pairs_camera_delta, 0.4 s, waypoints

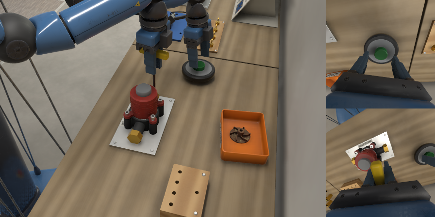R -26 -114 898, -2 72 69, 46 -61 65, 22. L 119 -165 1092, 12 77 63, 55 -57 60, 66. Base. Camera 711, 2 -72 -70

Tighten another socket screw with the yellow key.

R: position x=-28 y=-4 z=+4 rotation rx=+1.0 ry=-37.2 rz=-35.7 grip=-22 | L: position x=+0 y=+0 z=+0 rotation rx=+0.0 ry=-0.1 rz=+0.1 | base forward=+0 left=+0 turn_left=+0.0
